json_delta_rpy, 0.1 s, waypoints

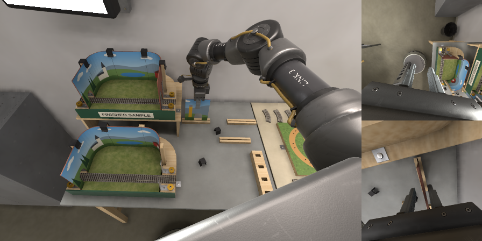R 649 -305 147, 0 0 -100, 93 -37 0, 31. L 330 400 498, 0 0 -100, 82 -57 0, 31. Base. Head -20 52. Camera 121 -26 768, 58 -21 -79, -34 -94 0

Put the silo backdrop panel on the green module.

{"right": {"position": {"x": -0.2, "y": 0.0, "z": -0.3}}, "left": {"position": {"x": -0.4, "y": -0.7, "z": 0.5}, "rotation": {"roll": -0.2, "pitch": 0.2, "yaw": -0.1}}, "base": {"forward": -0.1, "left": 0.0, "turn_left": 0.0}, "head": {"pan": 0.5, "tilt": 0.0}}
